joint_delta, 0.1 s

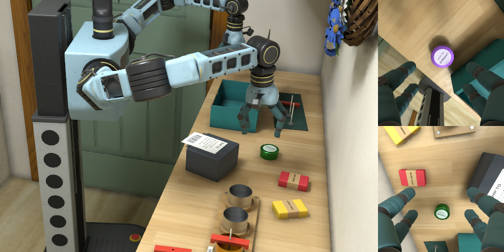R joints 133 52 -121 88 -68 88 49, 522 -298 166, 12 3 -99, -94 31 -11, 71, tips 19 -43 131, 19 44 132, -19 44 132, -19 -44 132. L joints 131 54 -124 94 -68 89 -24, 490 305 124, 0 0 -100, 56 -83 0, 68, tips 19 42 131, 19 -42 131, -19 -42 131, -19 42 131. Torso joints 585. Base. Camera 291 -1481 785, 2 88 -47, 100 0 5

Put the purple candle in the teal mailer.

R465535501464456465170496t500502500i500499500m500499500r500501500 L499495489498502489633501t500501500i500499500m500499500r500501500 B500500500
